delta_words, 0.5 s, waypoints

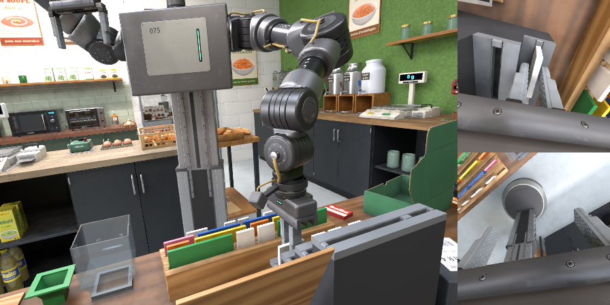R -366 -152 722, 0 100 0, -100 0 2, 110. L 106 328 483, 0 100 0, -36 0 93, 16. Base. Camera 447, -2 23 97, 100 8 0

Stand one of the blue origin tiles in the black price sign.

R right 0 L left 2 up 20 away 2 tipaway 0 open 1 B500500500
